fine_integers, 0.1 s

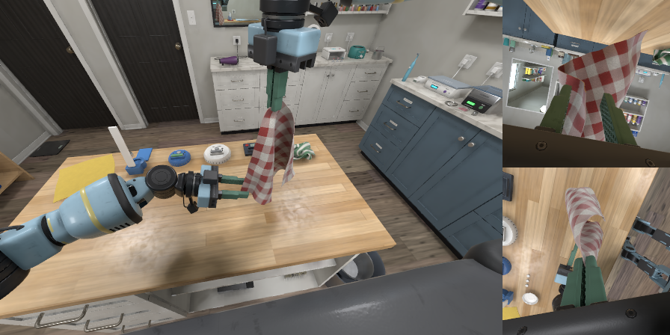R 476 -119 1236, 0 0 -100, -87 -50 0, 2. L 462 -48 998, -5 -97 -26, 100 -5 1, 37. Base. Head -10 45. Camera 149 -14 1395, 70 -12 -71, -17 -98 0
47604,-11928,123591,-27142,15751,-17,204,46243,-4827,99791,14467,13602,-11010,3722,0,0,0,-1749,7848

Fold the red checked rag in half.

47594,-11915,123601,-27134,15765,-18,141,46244,-4829,99784,14471,13608,-11004,22,0,-6,0,-1755,7850
